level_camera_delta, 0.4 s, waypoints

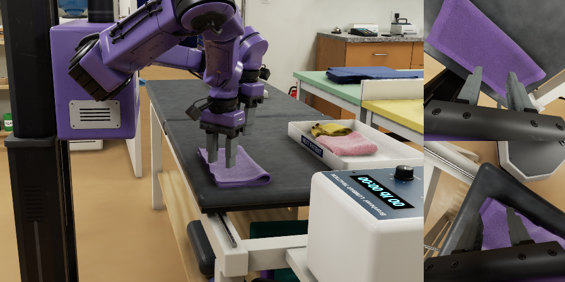R 27 373 1134, 0 100 6, -80 -3 60, 41. L 75 325 1250, -7 100 4, 65 8 -75, 41. Base. Camera 439, 0 28 96, 100 -1 0

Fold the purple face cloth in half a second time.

R501507497504553502499 L559521425499558503499 B500500500
